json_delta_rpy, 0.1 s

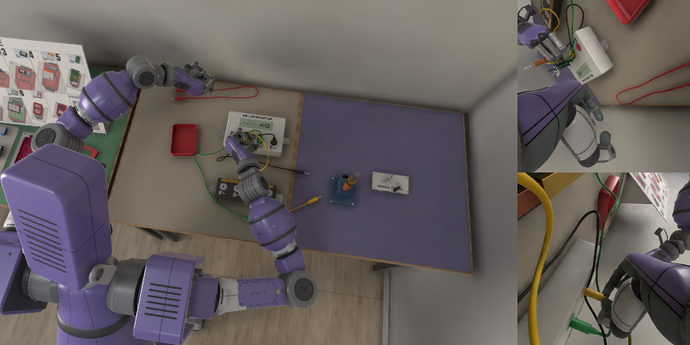R 590 -275 81, 91 -27 -32, 29 96 1, 0, tips 15 39 105, 19 54 109, 7 45 63, -10 43 56. L 744 -124 148, 86 -37 -35, 50 71 49, 10, tips 18 -29 107, 18 -65 108, 7 -43 74, -10 -40 66. Base. Camera 121 -371 1068, 33 4 -94, 14 -99 1

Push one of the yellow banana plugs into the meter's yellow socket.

{"right": {"position": {"x": 0.1, "y": 0.0, "z": 3.1}, "thumb": {"thumb_x": 0.1, "thumb_y": -7.1, "thumb_z": 2.0}, "index": {"index_x": -1.2, "index_y": 9.9, "index_z": 2.9}, "middle": {"middle_x": -1.0, "middle_y": 0.0, "middle_z": 4.1}, "ring": {"ring_x": 0.0, "ring_y": 1.0, "ring_z": 1.2}}}
